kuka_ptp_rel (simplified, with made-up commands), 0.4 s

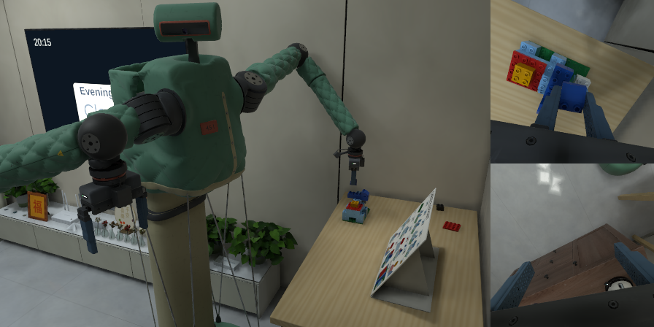R joints -56 76 74 129 95 -108 27, 440 -594 537, 0 0 -100, 0 100 0, 110. L joints 57 110 -102 117 77 -46 36, 299 731 161, 0 1 -100, -42 91 1, 30. Torso joints 847. Base. Camera 1145 -990 970, -62 70 -35, 76 65 -4

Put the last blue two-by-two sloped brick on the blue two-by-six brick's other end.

R: PTP_REL {A1 0.01, A2 -0.09, A3 0.04, A4 0.07, A5 -0.01, A6 -0.03, A7 -0.02}
L: PTP_REL {A1 -1.53, A2 -2.51, A3 -0.91, A4 -0.07, A5 -2.83, A6 2.08, A7 -4.29}
L: GRIP(20.7)
